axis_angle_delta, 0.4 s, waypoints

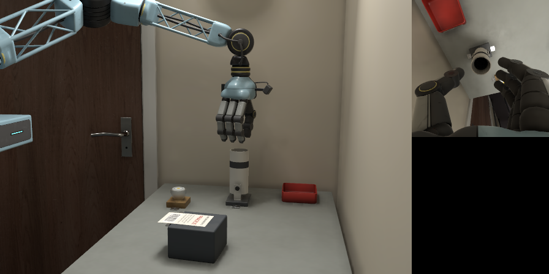R 764 418 1063, 0 0 -100, -41 -91 0, 71, tips 0 -48 176, 30 46 178, 0 46 178, -30 46 178. Camera 858 -1001 1272, -14 98 -15, 99 14 0

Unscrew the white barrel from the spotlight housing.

position: 0.1 -0.2 -6.7; rotation: 0.87 -0.41 0.27 0.2; gripper: 7.1; thumb: 0.0 0.0 0.0; index: 0.0 0.0 0.0; middle: 0.0 0.0 0.0; ring: 0.0 0.0 0.0
